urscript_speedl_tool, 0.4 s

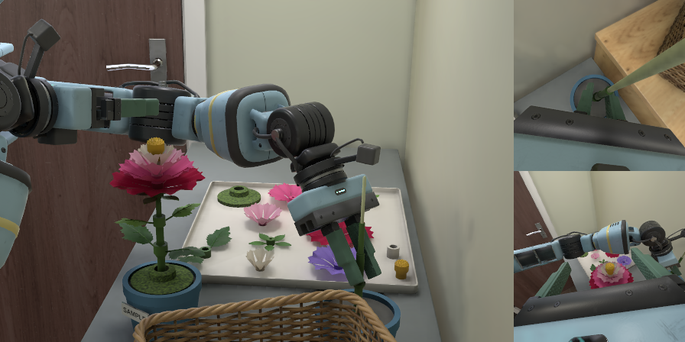R -183 267 954, 56 21 80, 83 -10 -55, 110. L 139 476 892, 38 78 -49, -79 0 -61, 22. Camera 619, 0 35 94, 100 0 0

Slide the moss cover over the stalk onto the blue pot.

speedl(in_tool([0.000, 0.000, 0.000, 0.00, 0.00, 0.00]), a=5) # right
rq_move(0) # right
speedl(in_tool([-0.008, -0.002, -0.018, 0.00, 0.00, 0.00]), a=5) # left
rq_move(197) # left
